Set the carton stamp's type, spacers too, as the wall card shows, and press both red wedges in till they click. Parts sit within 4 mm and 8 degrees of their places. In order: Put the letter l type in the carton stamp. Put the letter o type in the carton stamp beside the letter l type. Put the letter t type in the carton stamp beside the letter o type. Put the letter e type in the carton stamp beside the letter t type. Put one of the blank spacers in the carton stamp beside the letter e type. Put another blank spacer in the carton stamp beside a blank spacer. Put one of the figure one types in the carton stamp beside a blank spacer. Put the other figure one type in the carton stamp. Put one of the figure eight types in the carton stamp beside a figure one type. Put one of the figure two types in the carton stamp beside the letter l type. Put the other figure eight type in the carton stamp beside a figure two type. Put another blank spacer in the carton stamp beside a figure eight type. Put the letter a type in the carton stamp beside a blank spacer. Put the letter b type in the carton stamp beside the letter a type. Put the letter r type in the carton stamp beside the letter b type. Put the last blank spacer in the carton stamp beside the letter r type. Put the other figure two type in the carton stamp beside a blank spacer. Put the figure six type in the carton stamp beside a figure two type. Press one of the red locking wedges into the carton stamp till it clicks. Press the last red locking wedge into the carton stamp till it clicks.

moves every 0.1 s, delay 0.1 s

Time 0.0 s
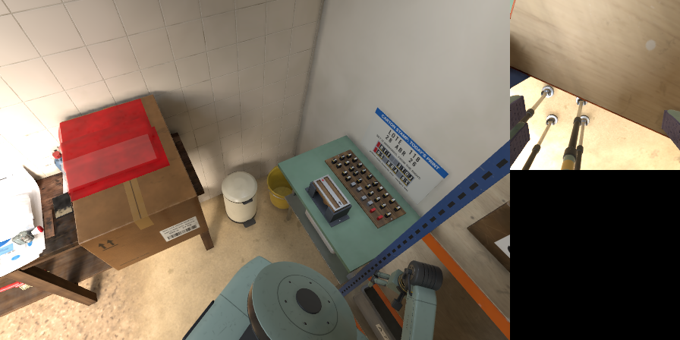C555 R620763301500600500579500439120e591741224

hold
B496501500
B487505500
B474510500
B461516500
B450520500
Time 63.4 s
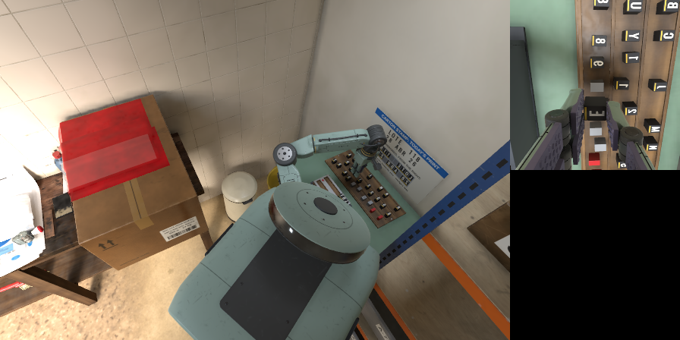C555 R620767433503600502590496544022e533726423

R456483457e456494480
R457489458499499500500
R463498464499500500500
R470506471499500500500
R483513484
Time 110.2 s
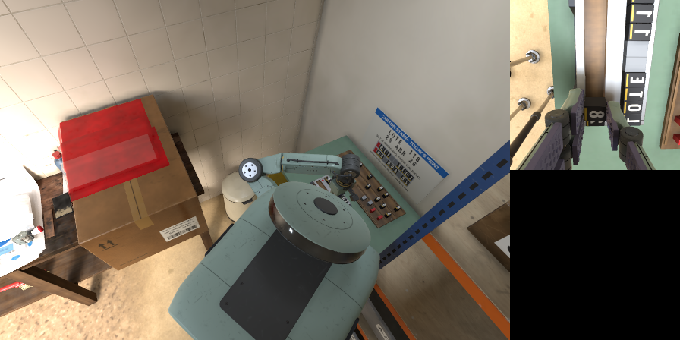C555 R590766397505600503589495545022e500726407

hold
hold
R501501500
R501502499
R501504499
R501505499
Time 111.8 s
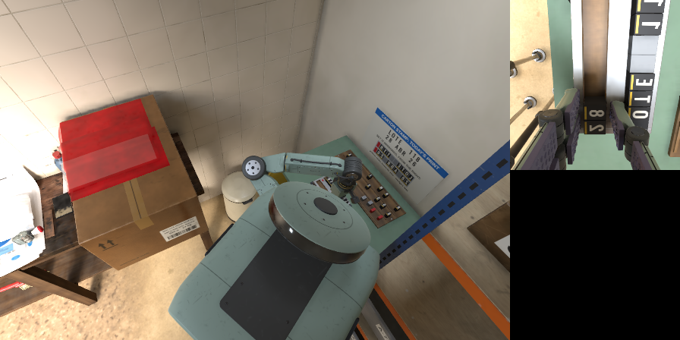C555 R591771396500600500589500546030e503727409

hold
R501490500
R504482501
R517484504
R532490508
R547496511
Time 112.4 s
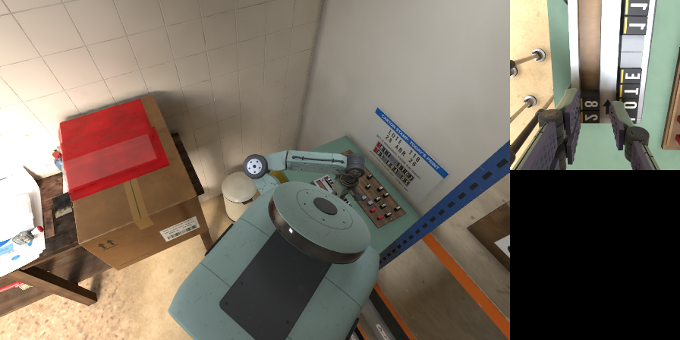C555 R594765397501600500589499546030e506723410

R555501513e552482517
R557509514e555494519
R557517514e557513524
R553525513500499499500e552520521
R550532511
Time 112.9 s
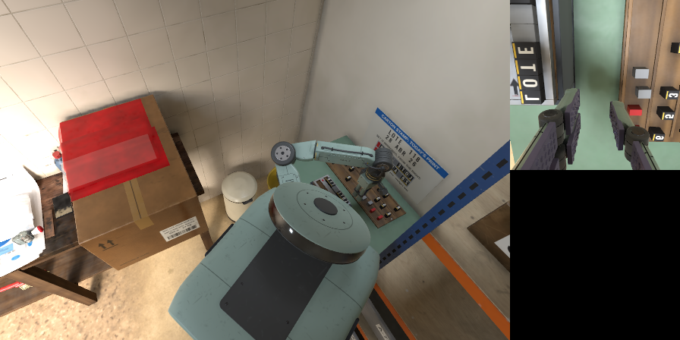C555 R621768404499600500589501545030e534720421

R539537509
R528538507
R514531504
R505522501
R500512499
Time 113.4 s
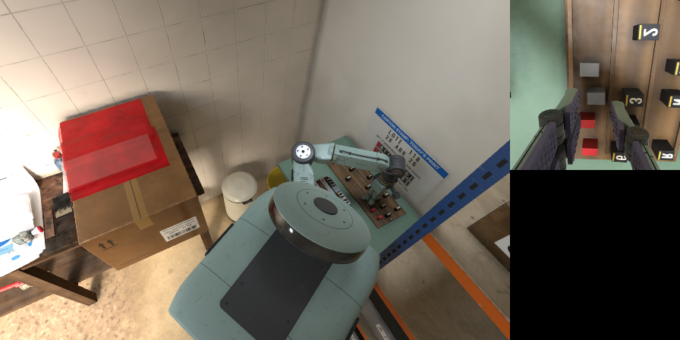C555 R639785408499600499589501546030e551729426

hold
hold
R500500500
R500501500
R500504500e500497499
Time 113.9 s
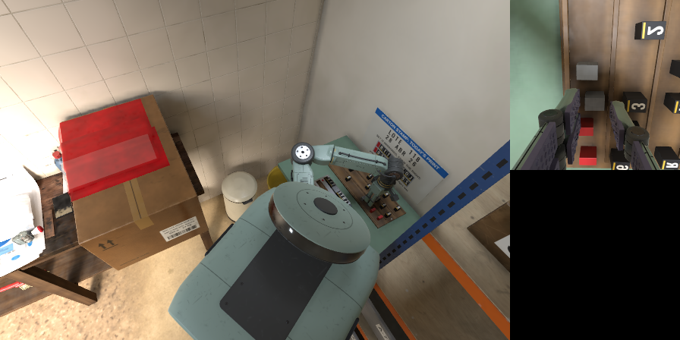C555 R639788408500600500589500546030e551730427

R500507500e500500500
R500509500e501504501
R500510500e501504501
R500507500e501501500
R500504500500500500487e500500500
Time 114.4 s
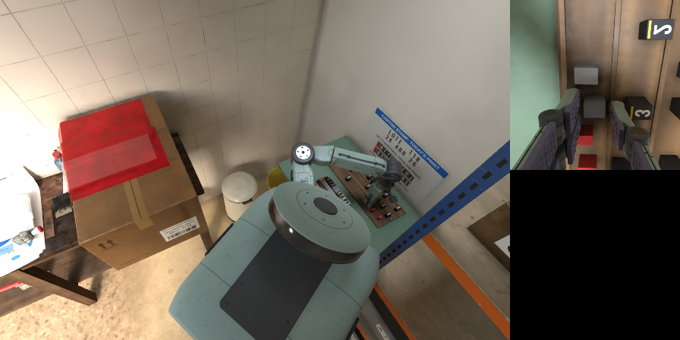C555 R639792408500600500589500546030e551731427

Re501501500
hold
hold
hold
hold
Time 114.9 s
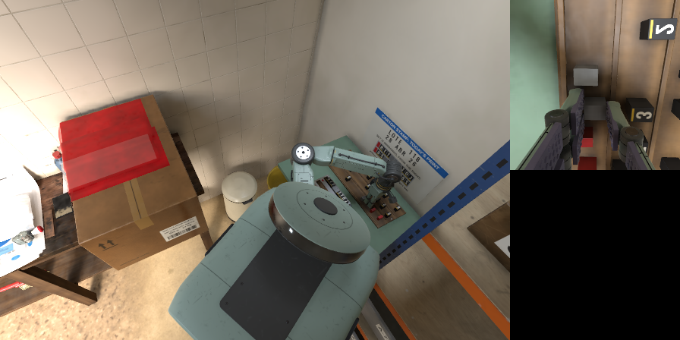C555 R639793408500600500589500546022e551731427

R500498500
R500487500
R498473500
R489460499
R477452497501500500500
R464453495501500499500e464479489
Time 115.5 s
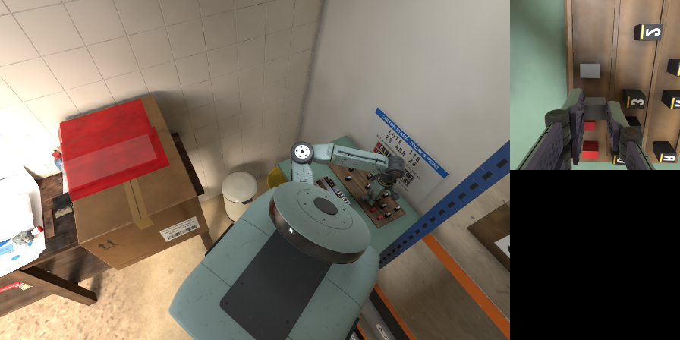C555 R639785408500600500589500546022e549727426

R454457493
R446466492500500499500
R441473492
R439485492500501500500
R439495491500501500500
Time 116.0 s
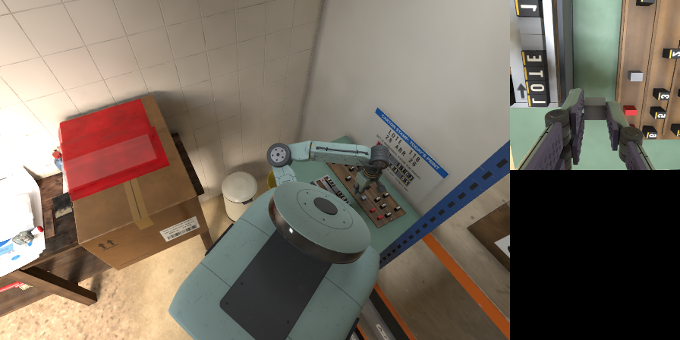C555 R613762404504600502589496546022e524721419

R446503492500500500500e446514475
R456508494500500500500e452502468
R473514496e469501477
R489516498e486505491
R498512500
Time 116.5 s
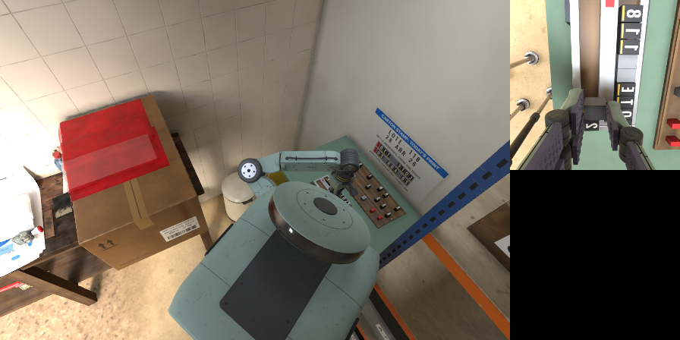C555 R588763401505600503589494546022e498726406

hold
hold
hold
hold
R501502500
R501503499
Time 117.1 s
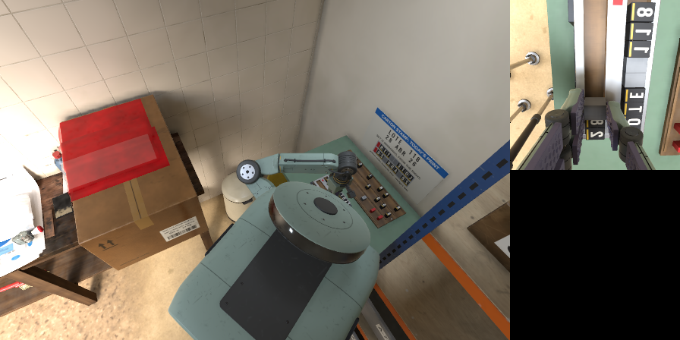C555 R588766401505600502589495546022e498728406

R500504499
R500505499
R500506500
R500506500500500501500
R501505500499500502500
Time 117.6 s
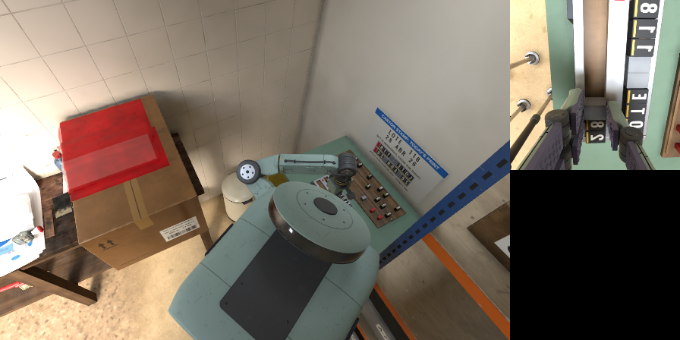C555 R588768400505600502589495546022e498729406

R501504500498500503500
R502503499498500503500
R502502499499500502510
R501501499500500501508
hold
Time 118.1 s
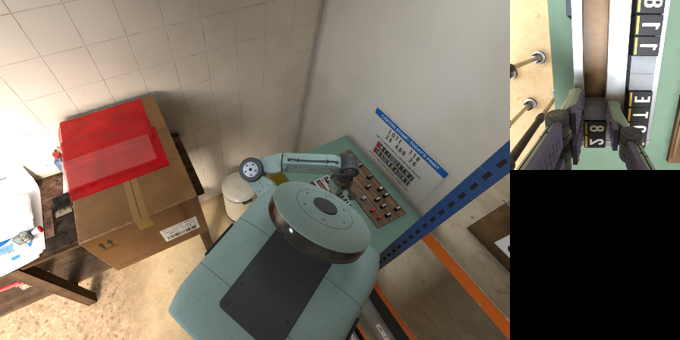C555 R589771400500600500589500546023e500727408

hold
hold
hold
R500490501
R502482503
R508483514
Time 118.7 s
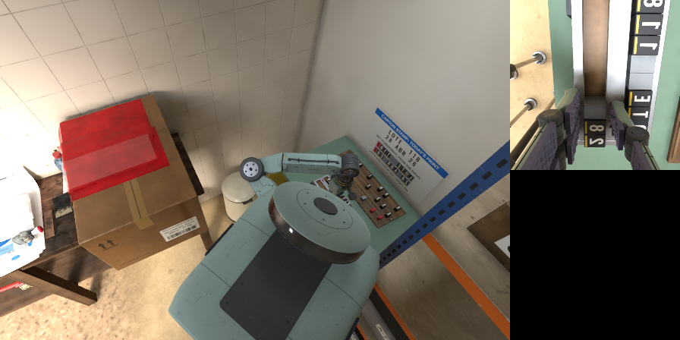C555 R589769400500600500589500546030e501727408

R514490528
R520496541
R524499550e525500516
R526501553e528499516
R526503553e529501516
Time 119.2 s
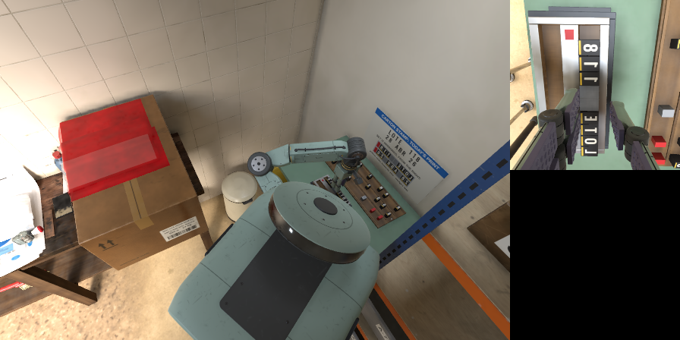C555 R597764417500600499589500546030e510725413

R527508553e530504516
R526512553e531507516
R526514552e532508515
R525515551e533509514
R525516552e536510513
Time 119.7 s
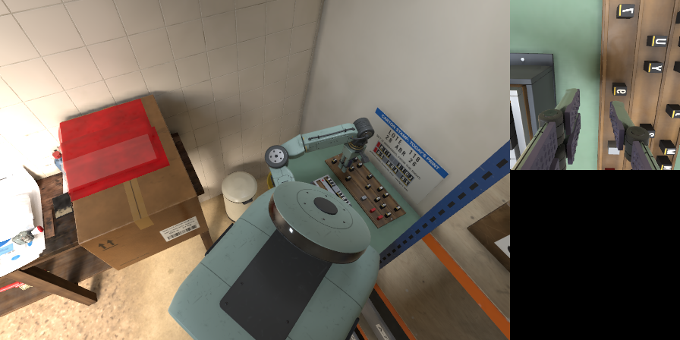C555 R611768444500600499589501546030e526727422

R526516552e538510511
R526517552e541510510
R525518549e542511508
R520524541e535513506
R515529529e524515504
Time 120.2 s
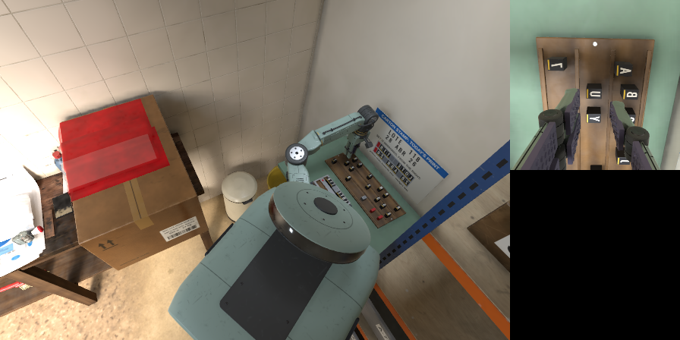C555 R624777471500600499589501546030e547733427

R507526515
R503520506
R501511501
hold
hold
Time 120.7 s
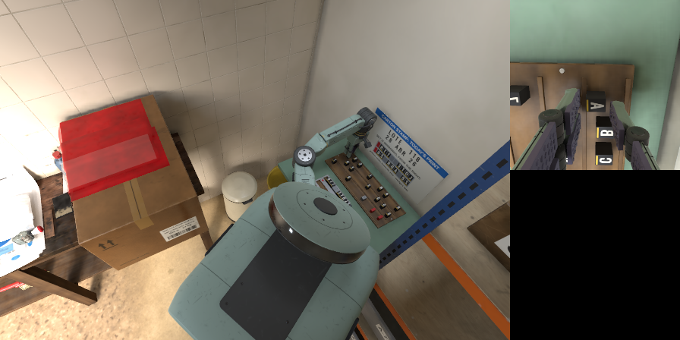C555 R628788479500600500589500546030e554739429

hold
R500503500
R500506500
R500509500
R500510500
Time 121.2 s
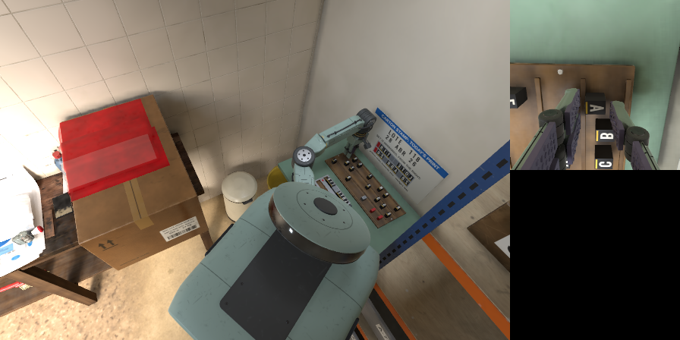C555 R628790479500600500589500546030e553740429

R500508500
R500504500500500500487
hold
hold
hold
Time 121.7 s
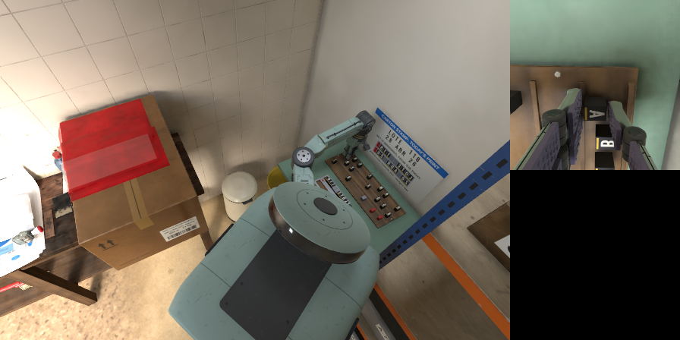C555 R628793479500600500589500546023e553742429

hold
hold
R500498500
R500488500
R500477499
R496468492e496481497
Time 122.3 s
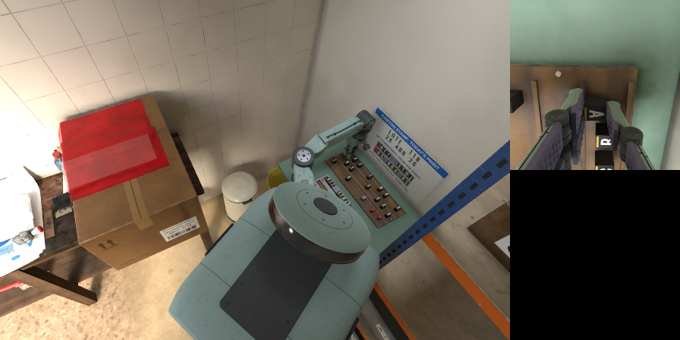C555 R628792479500600500589500546022e553741429

R491465484e485480495
R482468470e470481494
R476474458500500499500e458485492
R472478451e454487490
R471479449e457489488
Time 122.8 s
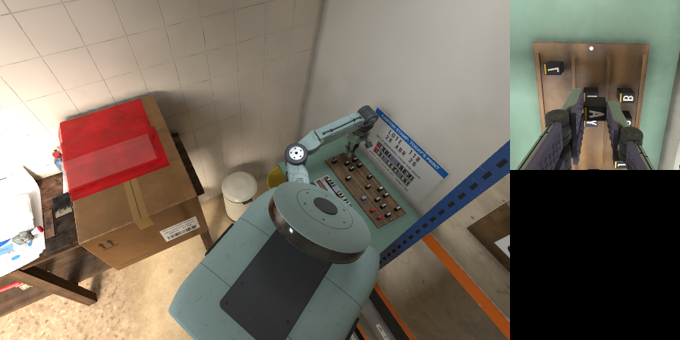C555 R623776470501600501589499546022e542731426

R472480450e461490487
R472480450499500499500e462490485
R472481450e463491483
R471483449e465493482
R471488449499500500500e466497482
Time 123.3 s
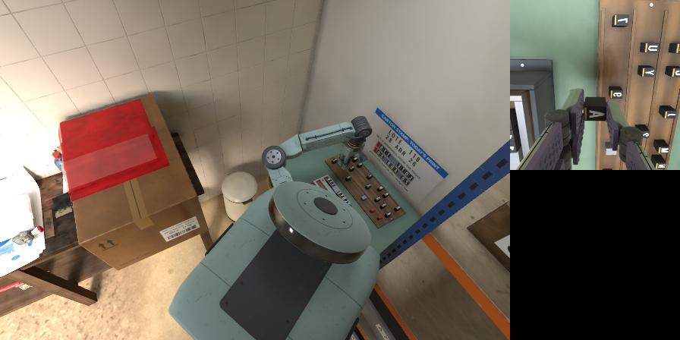C555 R606764441503600503589496546022e520725419

R470493447499500499500e465499480
R471497448e467501480
R472500450e471503481
R476505457499500500500e475505483
R482509468e480507487
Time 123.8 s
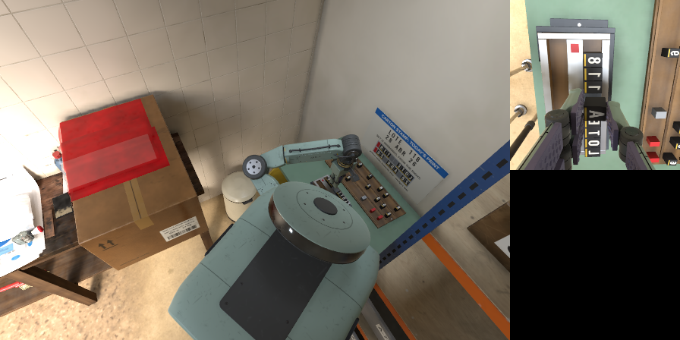C555 R591760413504600503589495546022e502725408

R490513481e488507493
R497515493
R500511499
R500504500
hold
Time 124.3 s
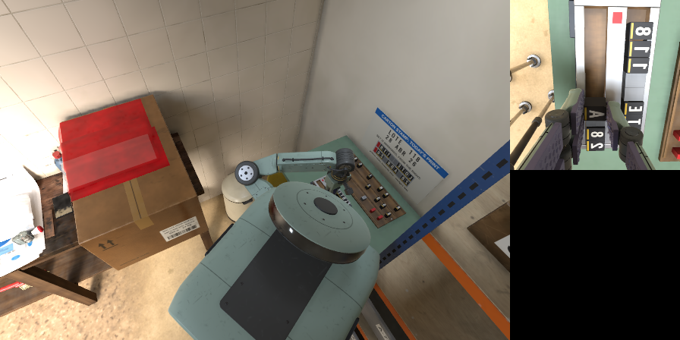C555 R586766404504600503589495546022e496728404

hold
hold
R500501501
R500503501
R500504501
R500505500
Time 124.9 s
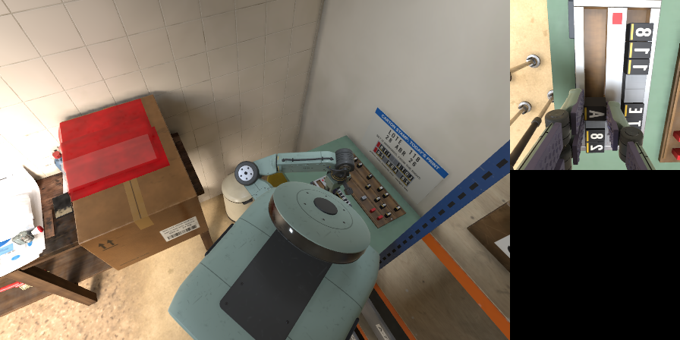C555 R586767405504600503589495546022e496728404

R500506500
R500506500
R501505501499500502500
R501504500498501503500
R502503498498501503500
